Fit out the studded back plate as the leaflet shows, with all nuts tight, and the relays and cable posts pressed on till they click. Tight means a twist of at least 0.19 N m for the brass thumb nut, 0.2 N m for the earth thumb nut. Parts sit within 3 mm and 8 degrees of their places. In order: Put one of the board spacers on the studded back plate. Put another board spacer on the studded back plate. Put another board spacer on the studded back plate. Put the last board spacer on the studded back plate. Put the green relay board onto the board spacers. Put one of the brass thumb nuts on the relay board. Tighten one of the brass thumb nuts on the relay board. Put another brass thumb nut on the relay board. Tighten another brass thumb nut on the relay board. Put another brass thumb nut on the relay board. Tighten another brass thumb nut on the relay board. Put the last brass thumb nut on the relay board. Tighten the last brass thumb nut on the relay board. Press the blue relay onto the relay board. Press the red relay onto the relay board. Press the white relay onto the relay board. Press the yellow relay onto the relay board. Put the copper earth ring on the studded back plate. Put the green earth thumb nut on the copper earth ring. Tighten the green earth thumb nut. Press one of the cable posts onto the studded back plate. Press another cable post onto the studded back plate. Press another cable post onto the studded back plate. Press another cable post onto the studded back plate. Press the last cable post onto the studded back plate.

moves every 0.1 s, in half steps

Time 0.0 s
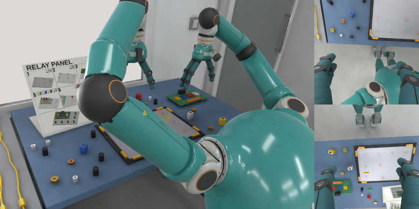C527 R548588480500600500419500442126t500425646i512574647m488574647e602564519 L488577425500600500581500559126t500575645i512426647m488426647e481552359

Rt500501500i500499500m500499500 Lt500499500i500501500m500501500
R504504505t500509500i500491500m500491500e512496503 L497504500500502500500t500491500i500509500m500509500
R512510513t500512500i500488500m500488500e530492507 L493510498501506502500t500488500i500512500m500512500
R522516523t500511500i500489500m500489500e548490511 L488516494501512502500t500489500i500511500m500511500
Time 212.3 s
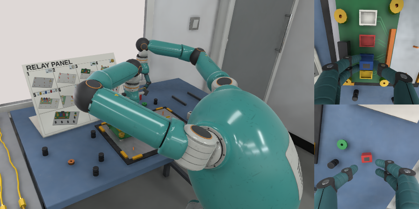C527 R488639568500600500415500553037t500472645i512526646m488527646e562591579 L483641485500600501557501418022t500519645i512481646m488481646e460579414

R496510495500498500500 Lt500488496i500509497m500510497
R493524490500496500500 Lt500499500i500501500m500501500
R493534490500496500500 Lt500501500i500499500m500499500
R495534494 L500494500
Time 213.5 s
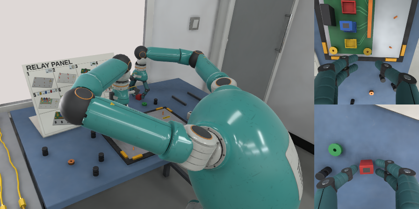C527 R487648566500600500414500551037t500472645i512526646m488527646e561595579 L475630464500600500557500418036t500527645i512474646m488474647e460576391

L461492402t500501500
L461492402
L461494402
L461492402
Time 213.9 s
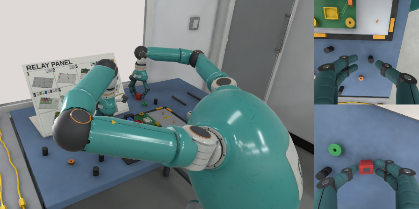C527 R487648566500600500414500551037t500472645i512526646m488527646e561594579 L466629442500600500557500418037t500527645i512474646m488474646e464578368

L461492402
L461492402
L463492408
L466492415
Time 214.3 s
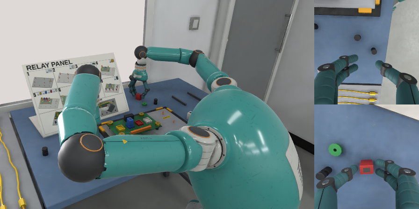C527 R487648566500600500414500551037t500472645i512526646m488527646e561594579 L457627421500600500556500417037t500528645i512474646m488474646e473580349

L473494435
L482496456
R500500500 L490498477
hold
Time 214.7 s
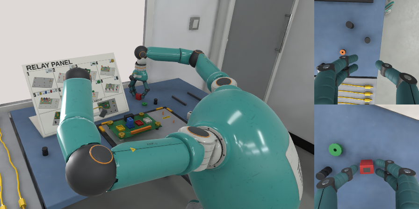C527 R487648566500600500414500551037t500472645i512526646m488527646e561594579 L453626410500600500556500417037t500528645i512474646m488474646e479581341

hold
hold
Rt500508500i500493500m500492500
Rt500502500i500499500m500498500
Rt500510497i500493498m500493498
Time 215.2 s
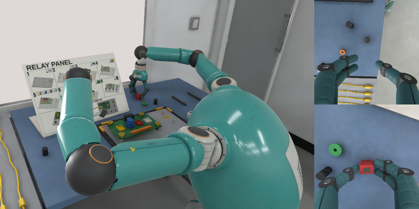C527 R487648566500600500414500551031t500476645i512524646m488524646e561594579 L453626410500600500557500418037t500528645i512474646m488474646e479581342

Rt500505500i500496500m500495500
Rt500504501i500497501m500496501
Rt500502500i500499500m500499500
Rt500512495i500492497m500492497
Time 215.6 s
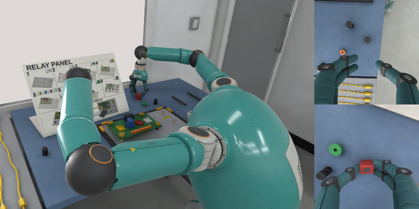C527 R487648566500600500414500551025t500479646i512521647m488521647e561594579 L453626410500600500557500418037t500528645i512474646m488474646e479581342

Rt500520490i500485494m500485493
Rt500522489i500484494m500483493
Rt500522490i500482494m500481493
hold
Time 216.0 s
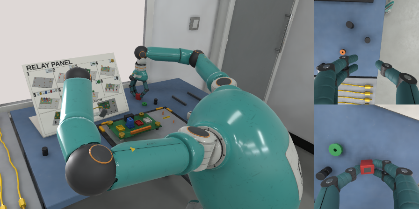C527 R487648566500600500414500551022t500482644i512521646m488520646e561594579 L453626410500600500557500418037t500528645i512474646m488474646e479581342

hold
R500482500t500516494i500486496m500486496
R501464494t500514495i500488496m500487496
R502450476500504500500
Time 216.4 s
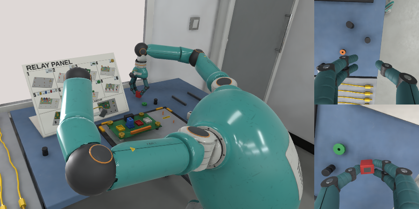C527 R487643565500600500414500551022t500481644i512521646m488520646e561593579 L453626410500600500557500418037t500528645i512474646m488474646e479581342

R505444454500508500500
R505454426500510500500
R507472407499514498500
R507486400499516498500e470488487
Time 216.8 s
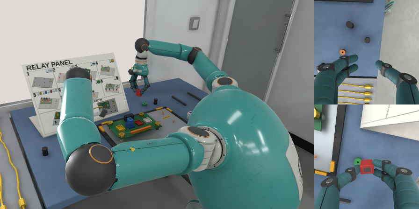C527 R488635551500600500418500557022t500481645i512520646m488520646e558590577 L453626410500600500557500418037t500528645i512474646m488474646e479581342

R507492397500516500500e466488485
R507494397499514498500e458492481
R507496397499514498500e453494478
R507496397499516498500t500516494i500487496m500486496e450490473 Le503496500
